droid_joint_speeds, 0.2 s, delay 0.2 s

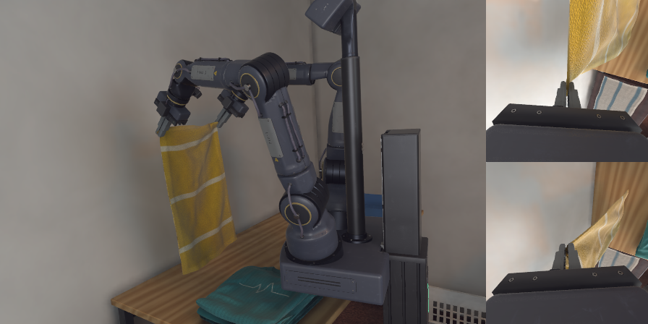R joints -103 32 -100 91 13 52 99, 484 -110 1342, 68 6 -73, -73 13 -67, 5. L joints -1 7 24 84 -31 57 -75, 534 169 1340, 66 -12 -74, -73 13 -67, 3. Torso joints 594. Base. Camera -249 1125 1404, 46 -88 -15, -89 -45 -8

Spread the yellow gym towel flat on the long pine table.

[-0.02, -0.01, -0.02, 0.01, 0.00, 0.00, -0.01, 0.94, -0.02, 0.00, 0.01, 0.00, -0.02, 0.01, 0.02, 0.99, 0.000, -0.007, -0.098, -0.04]
